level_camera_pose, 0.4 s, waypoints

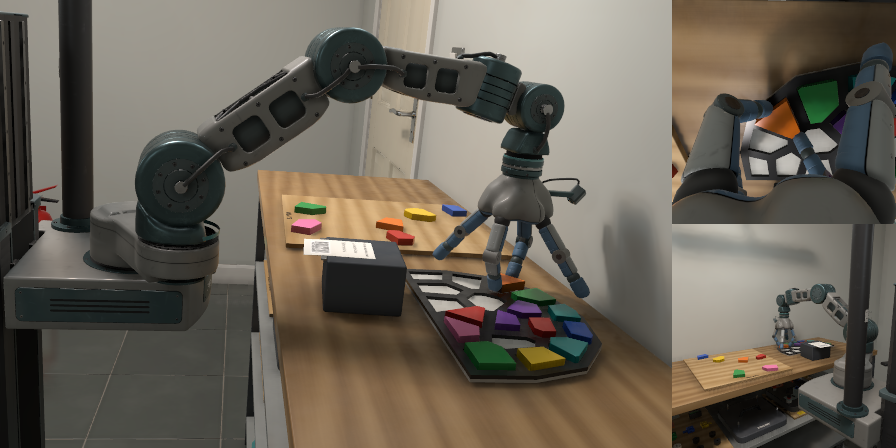R 292 325 984, 0 100 0, -59 0 -81, 48, tips 0 -34 157, 118 0 144, 0 33 158, -114 0 147. Base. Camera 359, 2 26 97, 100 -9 0
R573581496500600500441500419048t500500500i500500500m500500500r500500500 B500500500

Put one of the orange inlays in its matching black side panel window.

R573582496500600500441500419046i500500499
